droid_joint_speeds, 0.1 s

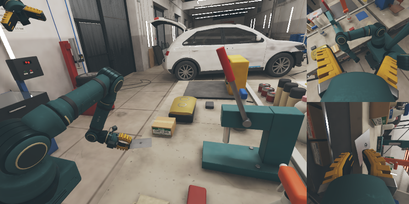R joints 7 70 11 119 71 -97 89, 459 -238 885, 29 -86 -42, 13 -40 91, 24. L joints -27 2 -4 84 33 98 79, 354 43 1516, -28 -72 -63, -80 54 -26, 87. Torso joints 191. Camera -116 -640 1405, 86 34 -39, 32 -94 -10

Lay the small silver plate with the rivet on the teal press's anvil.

[0.04, -0.05, -0.05, -0.02, -0.06, 0.06, -0.06, 1.00, 0.00, 0.00, 0.00, 0.00, 0.00, 0.00, 0.00, 0.00, 0.000]
